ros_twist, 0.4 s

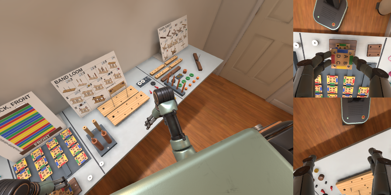R 393 -216 135, 0 0 -100, 0 100 0, 126, tips 0 -75 146, 12 74 147, -12 74 147. L 269 330 98, -1 -2 -100, -38 92 -1, 51, tips 0 34 145, 12 -33 147, -12 -34 147. Base. Camera 121 -27 787, 56 -23 -80, -38 -92 0

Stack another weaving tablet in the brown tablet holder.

right_twist: {linear: {x: 0.000, y: 0.000, z: 0.000}, angular: {x: 0.00, y: 0.00, z: 0.00}}
right_gripper: {position: 0.126}
right_thumb: {thumb_x: 0.000, thumb_y: 0.000, thumb_z: 0.000}
right_index: {index_x: 0.000, index_y: 0.000, index_z: 0.000}
right_middle: {middle_x: 0.000, middle_y: 0.000, middle_z: 0.000}
left_twist: {linear: {x: -0.001, y: 0.000, z: -0.018}, angular: {x: 0.00, y: 0.00, z: 0.00}}
left_gripper: {position: 0.036}
left_thumb: {thumb_x: 0.000, thumb_y: 0.000, thumb_z: 0.000}
left_index: {index_x: 0.000, index_y: 0.000, index_z: 0.000}
left_middle: {middle_x: 0.000, middle_y: 0.000, middle_z: 0.000}
cmd_vel: {linear: {x: 0.000, y: 0.000}, angular: {z: 0.000}}
